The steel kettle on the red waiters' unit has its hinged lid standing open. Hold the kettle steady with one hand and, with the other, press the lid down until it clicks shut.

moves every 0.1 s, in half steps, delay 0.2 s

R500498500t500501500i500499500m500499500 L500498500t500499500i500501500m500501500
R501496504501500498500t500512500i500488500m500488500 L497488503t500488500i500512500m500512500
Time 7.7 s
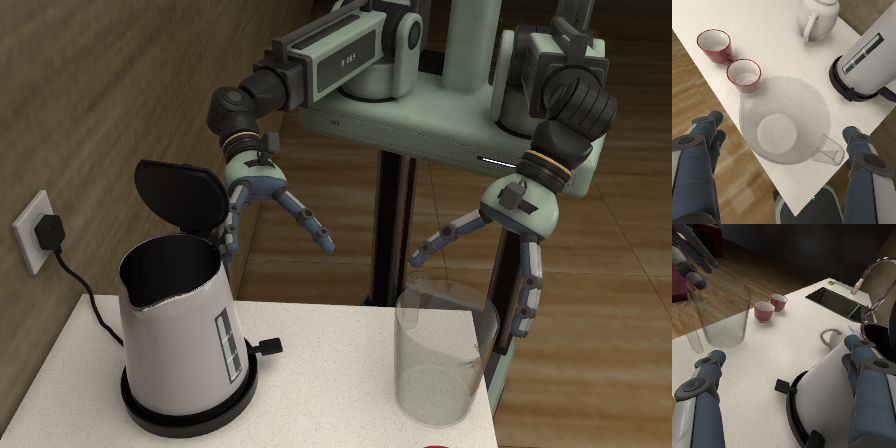C536 R485622403536535414418468453126t500425646i512574647m488574647e477599477 L544622383451576458426489567126t500575645i512426647m488426647e580580432

R500492508505502494500 L493472506499500498500i500512500m500512500
R497482518511504486500t500511499i500489499m500489499 L481446514496502495500t500489500i500511500m500511500
R496468528517508478500t500507499i500490499m500490499 L465424523495502491500t500493499i500511499m500511499
R489456534523512470500t500506500i500489500m500489500 L443420531493504492500t500494500i500511500m500511500
R485448534525516465500t500506500i500488500m500488500 L419436538493504492500t500494500i500511500m500511500
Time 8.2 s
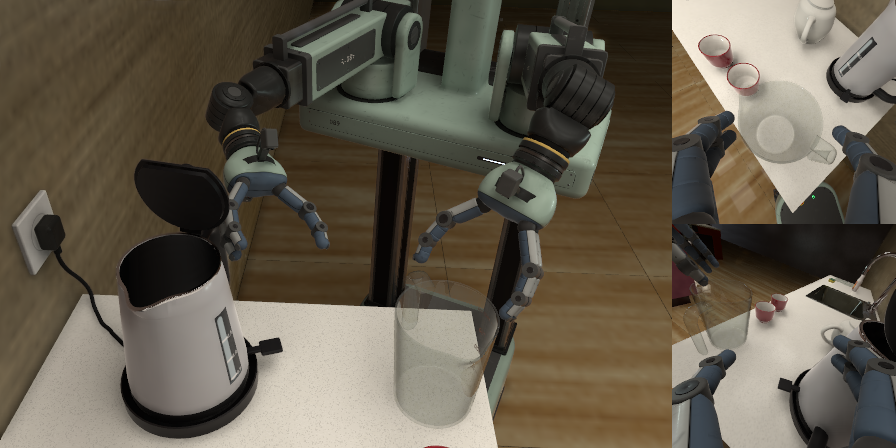C536 R485620405537537415415476453102t500439645i512559647m488559647e477597478 L542615385452577458427491567104t500561646i512441647m488441647e577575434

R477442530525522465500t500506500i500488500m500488500 L400464544492504494500t500494500i500512500m500512500
R469440524524526468500t500507500i500488500m500488500 L386494546493504496500t500493500i500512500m500512500
R463438521523530470500t500508500i500488500m500488500 L379520548491504498500t500492500i500511500m500511500
R457440517523532472500t500509500i500488500m500488500 L374538547492506500500t500491500i500505500m500505500
R452442514522536475500t500509500i500488500m500488500 L373550550490506503500t500491500i500504500m500504500
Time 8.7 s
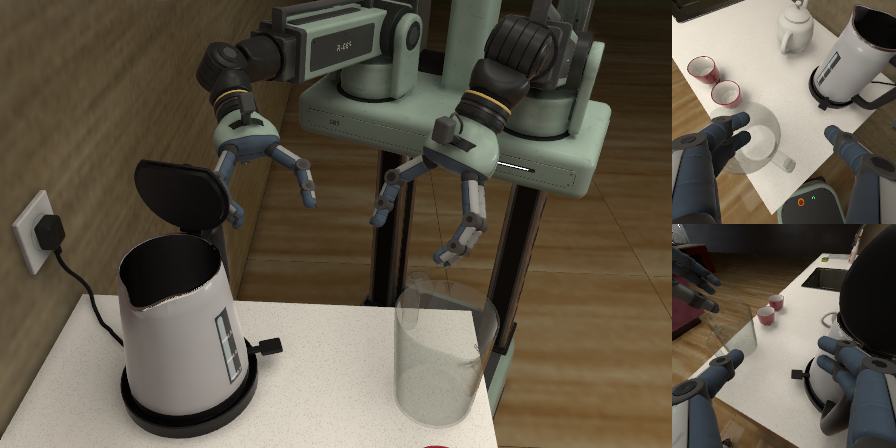C536 R480609411533544416407503464075t500449646i512541647m488541647e475585482 L522609393455577455428498569077t500552646i512458647m488458647e561570441

R450444513520538477500t500509500i500488500m500488500 L373558550489506505500t500491500
R448448513518542482500t500509500i500488500m500488500 L378558552488506510500t500501500i500503500m500503500
R448452513516544485500t500511500i500488500m500488500 L382558553489506512500t500490499i500511499m500511499
R453458512518544489500t500512500i500488500m500488500 L387552554489506514500t500496500i500503500m500503500
R459464510519544492500t500512500i500495500m500495500 L394546556487506514500t500486498i500508499m500508499
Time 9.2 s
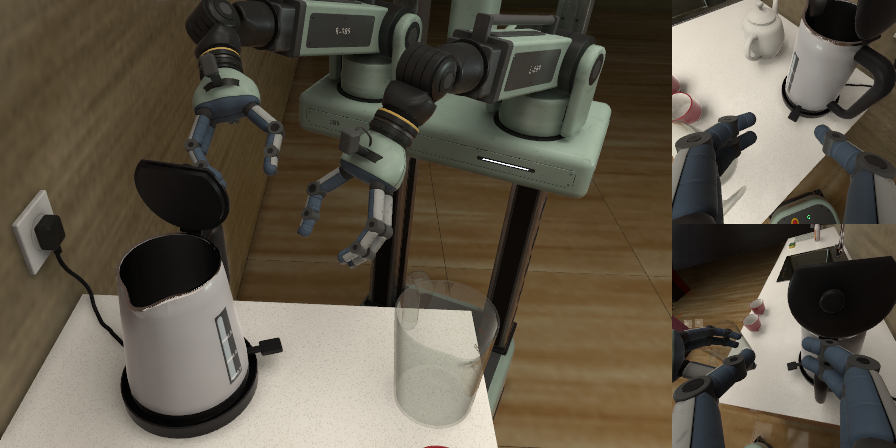C536 R470598414518551416403521492044t500462646i512524647m488524647e474574484 L497620403450572451431501572062t500543646i512464647m488464647e544581451

R471470507517546495500t500512500i500495500m500495500 L400540558488506516500t500501500i500495500m500495500
R481476506518546497500t500513500 L407534561486506517500
R492482502515542500500t500503499i500496499m500496499 L418528555488506516500
R500486500513536500500t500511496i500489497m500489497 L431522549488506516500
R504492499509528502500t500504499i500497499m500497499 L449516538
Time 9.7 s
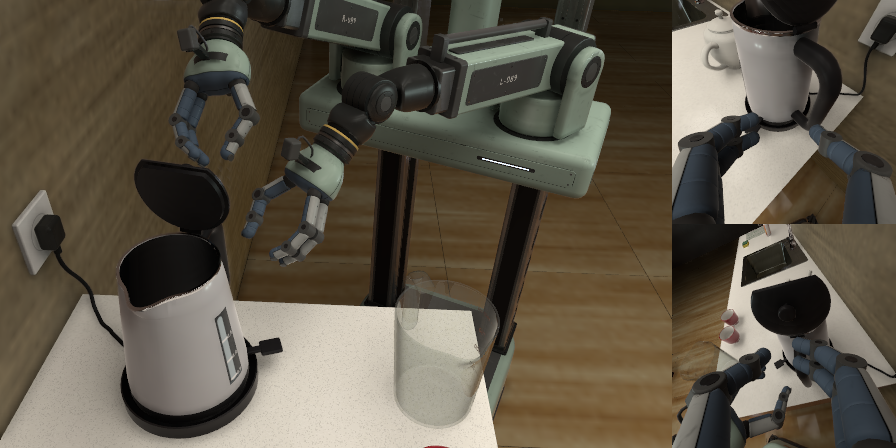C536 R464593416495561421406524524019t500479646i512516647m488516647e479565483 L477628414442562447433501574058t500539645i512463646m488463646e533592461

R506494498506518500500t500512497i500493498m500493498 L468508526494504508500
Rt500500502i500505502m500505502 L482504516
Rt500498502
hold
hold
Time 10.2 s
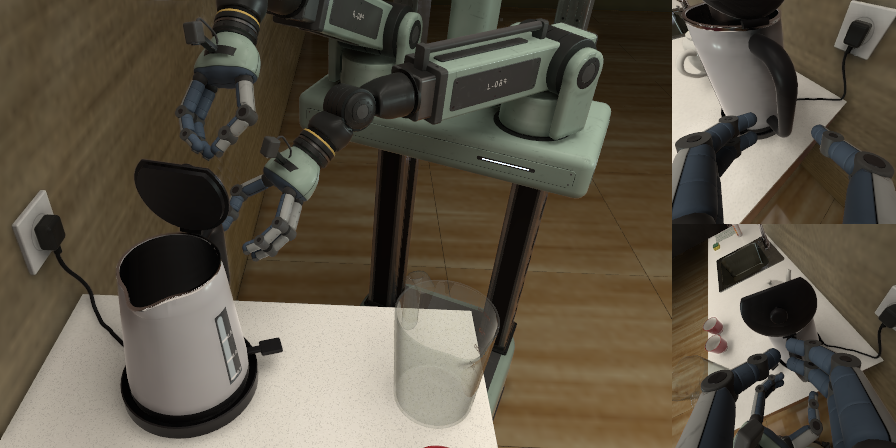C536 R464592416485565425410522537007t500487644i512511646m488511646e484563481 L470630419437556446435500576060t500539645i512463646m488463646e529596466

Ri500501500m500501500
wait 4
L501498498
hold
hold
hold
Rt500501500i500498500m500498500 Lt500499500i500501500m500501500
Rt500505500i500494500m500494500 L492504494t500495500i500505500m500505500
R499500498 L483512486
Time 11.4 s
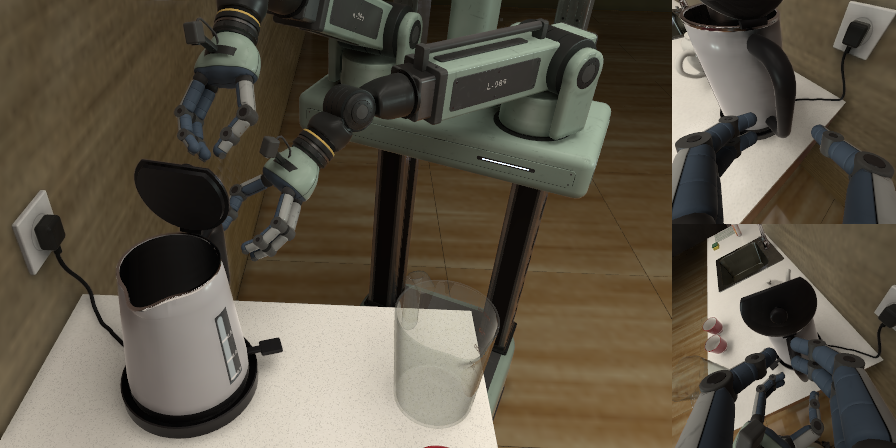C536 R464592416485565425410522537014t500483646i512515647m488515647e484563481 L470630419437556446435500576060t500539645i512463646m488463646e529596466

R500500494t500505500i500494500m500494500 L475520478t500495500i500505500m500505500
R499500490t500505500i500494500m500494500 L472524475t500495500i500505500m500505500
R499500488t500505500i500494500m500494500 L474524476t500495500i500505500m500505500
R498500486t500505500 L480518481t500495500i500505500m500505500
R498500486t500504498i500496498m500496498 L488512487t500495500i500505500m500505500
